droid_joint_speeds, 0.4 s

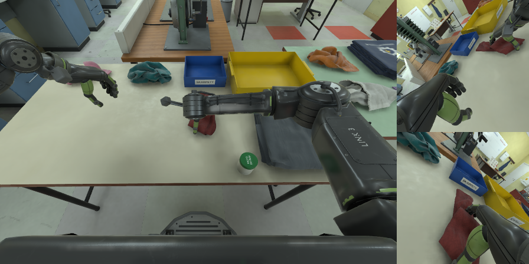R joints 82 13 -100 94 41 -87 104, 525 -4 15, 7 -1 -100, 96 -28 7, 96, tips 15 -23 117, 21 117 118, 4 118 119, -12 118 115, -29 115 95. L joints 75 71 -65 104 88 -65 -1, 496 314 152, 0 1 -100, -85 53 0, 40, tips 15 -20 124, 21 -74 125, 4 -74 125, -13 -75 122, -27 -77 109. Torso joints 335. Base. Head 0 54. Camera 96 2 514, 59 0 -81, 0 -100 0

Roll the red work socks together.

[-0.02, -0.01, -0.01, -0.01, -0.02, 0.01, 0.01, 0.00, 0.000, 0.000, 0.000, 0.000, 0.000, 0.000, 0.000, 0.000, 0.000, 0.000, 0.000, 0.000, 0.000, 0.000, 0.000, 0.00, 0.00, 0.00, 0.00, 0.00, 0.00, 0.00, 0.58, 0.000, 0.000, 0.000, 0.000, 0.000, 0.000, 0.000, 0.000, 0.000, 0.000, 0.000, 0.000, 0.000, 0.000, 0.000, 0.000, 0.000, 0.000, 0.000, 0.00, 0.00]
